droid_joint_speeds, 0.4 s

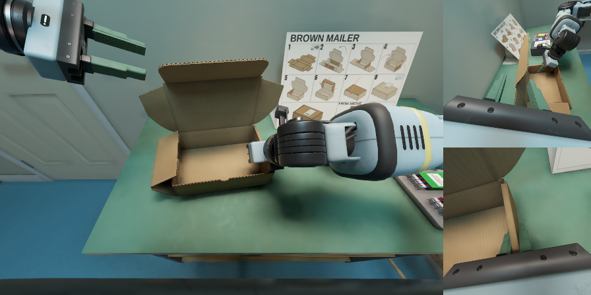R joints 122 39 -93 128 52 -83 85, 508 -113 29, 56 8 -83, 14 -99 0, 9. L joints 126 63 -66 114 119 -49 -47, 521 151 283, 34 -84 -42, -88 -13 -45, 45. Torso joints 293. Base. Head 0 50. Camera 225 0 390, 65 0 -76, 0 -100 0

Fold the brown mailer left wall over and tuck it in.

[0.00, 0.00, 0.00, 0.00, 0.00, 0.00, 0.00, 0.94, 0.05, 0.35, -0.10, 0.46, -0.28, 0.17, 0.90, 0.47, 0.000, 0.000, 0.000, 0.000, 0.00, 0.00]
